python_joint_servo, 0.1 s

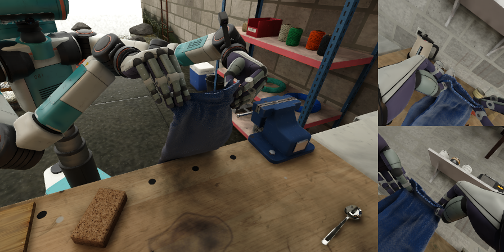R joints 79 13 -49 94 -16 -83 54, 731 -56 400, 78 -20 -59, 58 -14 80, 0, tips 17 40 123, 21 55 121, 4 52 124, -12 48 120, -28 50 106. L joints 94 17 -48 41 102 -52 32, 799 30 392, -2 -94 -33, -100 2 -1, 0, tips 16 -40 123, 22 -54 121, 3 -48 124, -13 -47 119, -28 -50 106. Torso joints 275. Camera 916 -316 566, -44 69 -58, 84 55 2
right.servo_j([1.373, 0.223, -0.854, 1.648, -0.283, -1.446, 0.936])
right.gripper.move(0.000)
right.move_thumb(0.017, 0.040, 0.123)
right.move_index(0.021, 0.055, 0.121)
right.move_middle(0.004, 0.052, 0.124)
right.move_ring(-0.012, 0.048, 0.120)
right.move_little(-0.028, 0.050, 0.106)
left.servo_j([1.633, 0.293, -0.829, 0.712, 1.786, -0.901, 0.552])
left.gripper.move(0.000)
left.move_thumb(0.016, -0.040, 0.123)
left.move_index(0.022, -0.054, 0.121)
left.move_middle(0.003, -0.048, 0.124)
left.move_ring(-0.013, -0.047, 0.119)
left.move_little(-0.028, -0.050, 0.106)
torso.move(0.275)

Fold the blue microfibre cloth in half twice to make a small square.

right.servo_j([1.379, 0.231, -0.831, 1.629, -0.236, -1.419, 0.919])
right.move_thumb(0.022, 0.078, 0.098)
right.move_index(0.019, 0.031, 0.110)
right.move_middle(0.005, 0.039, 0.117)
left.servo_j([1.639, 0.291, -0.834, 0.709, 1.776, -0.896, 0.548])
left.move_thumb(0.021, -0.079, 0.098)
left.move_index(0.018, -0.030, 0.109)
left.move_middle(0.006, -0.035, 0.116)
left.move_ring(-0.013, -0.048, 0.119)
left.move_little(-0.028, -0.049, 0.107)
